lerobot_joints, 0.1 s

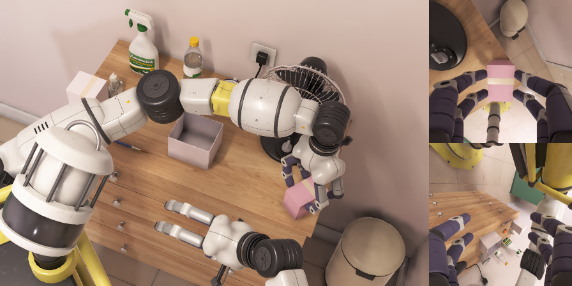R joints 114 49 -87 122 143 -59 -66, 428 -37 214, -24 72 -66, -60 42 68, 156, tips 29 -91 235, 29 91 235, -29 91 235, -29 -91 235. L joints 107 -1 -90 49 -78 100 -36, 834 -25 96, 0 0 -100, 6 -100 0, 67, tips 29 47 235, 29 -46 235, -29 -47 234, -29 48 235. Torso joints 436. Camera 39 -672 1698, 32 47 -82, 87 -49 6
{"right_j1.pos": 114.4, "right_j2.pos": 49.1, "right_j3.pos": -87.4, "right_j4.pos": 121.8, "right_j5.pos": 143.1, "right_j6.pos": -58.6, "right_j7.pos": -65.6, "right_grip.pos": 77, "right_thumb_x.pos": 29.5, "right_thumb_y.pos": -90.7, "right_thumb_z.pos": 234.6, "right_index_x.pos": 29.5, "right_index_y.pos": 90.6, "right_index_z.pos": 234.7, "right_middle_x.pos": -29.5, "right_middle_y.pos": 90.6, "right_middle_z.pos": 234.6, "right_ring_x.pos": -29.5, "right_ring_y.pos": -90.8, "right_ring_z.pos": 234.7, "left_j1.pos": 106.8, "left_j2.pos": -0.9, "left_j3.pos": -90.0, "left_j4.pos": 48.8, "left_j5.pos": -77.8, "left_j6.pos": 100.1, "left_j7.pos": -35.9, "left_grip.pos": 33, "left_thumb_x.pos": 29.4, "left_thumb_y.pos": 46.8, "left_thumb_z.pos": 234.9, "left_index_x.pos": 29.5, "left_index_y.pos": -46.3, "left_index_z.pos": 234.6, "left_middle_x.pos": -29.5, "left_middle_y.pos": -46.6, "left_middle_z.pos": 234.4, "left_ring_x.pos": -29.5, "left_ring_y.pos": 47.8, "left_ring_z.pos": 234.6, "t1.pos": 435.7}

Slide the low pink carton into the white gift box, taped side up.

{"right_j1.pos": 114.4, "right_j2.pos": 49.1, "right_j3.pos": -87.4, "right_j4.pos": 121.8, "right_j5.pos": 143.1, "right_j6.pos": -58.6, "right_j7.pos": -65.6, "right_grip.pos": 77, "right_thumb_x.pos": 29.5, "right_thumb_y.pos": -90.9, "right_thumb_z.pos": 234.6, "right_index_x.pos": 29.5, "right_index_y.pos": 90.9, "right_index_z.pos": 234.6, "right_middle_x.pos": -29.5, "right_middle_y.pos": 90.9, "right_middle_z.pos": 234.6, "right_ring_x.pos": -29.5, "right_ring_y.pos": -91.1, "right_ring_z.pos": 234.7, "left_j1.pos": 106.8, "left_j2.pos": -0.9, "left_j3.pos": -90.0, "left_j4.pos": 48.8, "left_j5.pos": -77.8, "left_j6.pos": 100.1, "left_j7.pos": -35.9, "left_grip.pos": 25, "left_thumb_x.pos": 29.4, "left_thumb_y.pos": 39.7, "left_thumb_z.pos": 232.9, "left_index_x.pos": 29.5, "left_index_y.pos": -36.0, "left_index_z.pos": 232.4, "left_middle_x.pos": -29.5, "left_middle_y.pos": -36.3, "left_middle_z.pos": 232.3, "left_ring_x.pos": -29.5, "left_ring_y.pos": 35.9, "left_ring_z.pos": 232.5, "t1.pos": 435.7}
